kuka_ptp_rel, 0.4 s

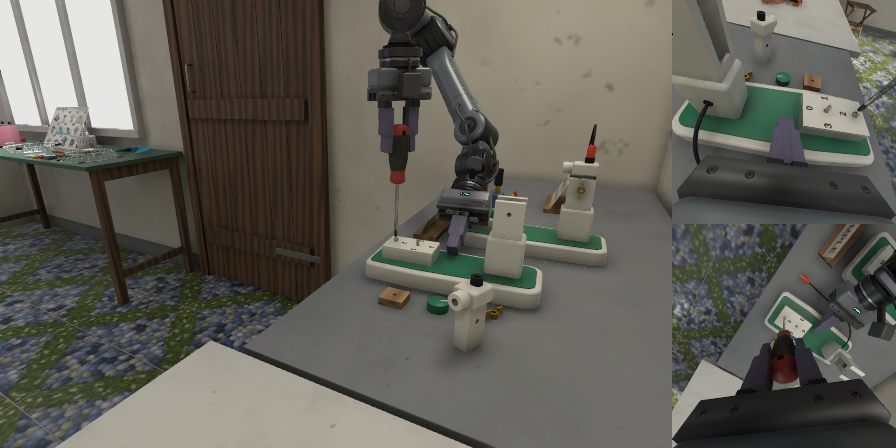R joints 96 -7 -128 113 -52 -9 -114, 278 19 1038, 0 0 -100, 67 74 0, 32. L joints 33 34 -86 68 -22 24 -160, 376 61 852, 3 -83 -56, -100 -3 -1, 0. Torso joints 643. Base. Camera 530 -627 1127, -48 82 -32, 87 50 -2

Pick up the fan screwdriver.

R: PTP_REL {A1 0.02, A2 -0.05, A3 -0.14, A4 -0.07, A5 0.16, A6 0.04, A7 -2.84}
R: GRIP(22.6)
L: PTP_REL {A1 -0.05, A2 -0.11, A3 -0.03, A4 -0.10, A5 0.06, A6 -0.01, A7 -0.02}
